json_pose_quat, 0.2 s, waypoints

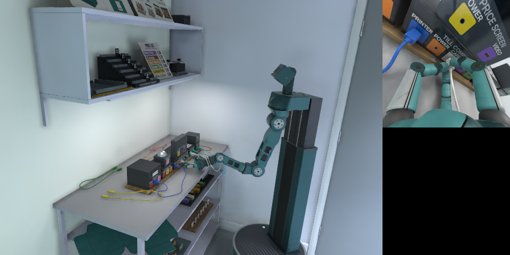R 599 -239 879, 65 -73 -21, -68 -69 25, 8, tips 0 -3 144, 15 9 150, -14 8 151. Base. Camera 1141 1411 1671, -32 -90 -30, -95 32 4
{"arm": {"position": [0.599, -0.239, 0.879], "rotation": [0.328, 0.747, -0.221, 0.535], "gripper": 0.008, "thumb": [0.000, -0.003, 0.144], "index": [0.015, 0.009, 0.150], "middle": [-0.014, 0.008, 0.151]}, "base": [0.000, 0.000, 0.000]}

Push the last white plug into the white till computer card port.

{"arm": {"position": [0.590, -0.237, 0.878], "rotation": [0.356, 0.762, -0.153, 0.520], "gripper": 0.006, "thumb": [0.000, -0.002, 0.143], "index": [0.014, 0.008, 0.150], "middle": [-0.013, 0.008, 0.151]}}
